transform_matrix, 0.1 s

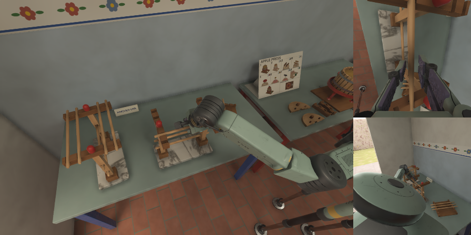R 739 442 1037, 44 -17 -88, 82 -32 47, 27. Base. Camera 461 756 1590, 49 -42 -76, -65 -76 0
matrix: 0.366 0.822 0.437 0.739 0.930 -0.324 -0.172 0.442 0.000 0.469 -0.883 1.037; gripper: 0.027
base: 0.000 0.000 0.000

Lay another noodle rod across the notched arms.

matrix: 0.366 0.822 0.437 0.739 0.931 -0.323 -0.172 0.442 0.000 0.470 -0.883 1.038
